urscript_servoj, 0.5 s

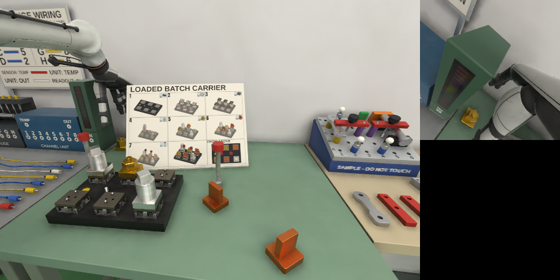R joints -2 39 53 -14 60 -20, 855 61 967, 0 0 -100, 100 10 0, 136, tips 21 -15 176, 33 143 179, 9 149 178, -14 56 93, -30 55 85. Torso joints 361. Base. Camera 160 -420 1180, 91 13 -40, 14 -99 -1
servoj([-0.0403, 0.6797, 0.9203, -0.2391, 1.0505, -0.3561])
rq_move(0)
set_thumb([0.021, -0.015, 0.176])
set_index([0.033, 0.143, 0.179])
set_middle([0.009, 0.149, 0.178])
set_ring([-0.014, 0.056, 0.093])
set_little([-0.030, 0.055, 0.085])
set_torso([0.361])
set_base([0.000, 0.000, 0.0000])

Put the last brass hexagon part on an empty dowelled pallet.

servoj([-0.0408, 0.6636, 1.0882, -0.2042, 0.8634, -0.2580])
rq_move(72)
set_thumb([0.021, 0.009, 0.177])
set_index([0.034, 0.124, 0.178])
set_middle([0.009, 0.125, 0.178])
set_ring([-0.015, 0.057, 0.094])
set_little([-0.030, 0.055, 0.084])
